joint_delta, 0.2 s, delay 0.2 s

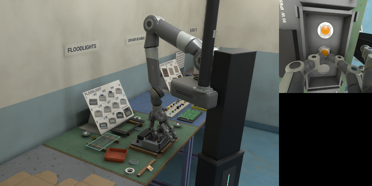R joints -12 62 7 134 44 -13 136, 301 84 61, -11 -5 -99, -91 -40 13, 5, tips 0 -15 176, 30 99 175, 0 13 178, -30 106 171. Torso joints 990. Base. Camera -852 1114 830, 76 -57 -31, -59 -81 4

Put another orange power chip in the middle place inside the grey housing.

R491471494516505517493505t500497500i500524484m500501500r500514490 B500500500
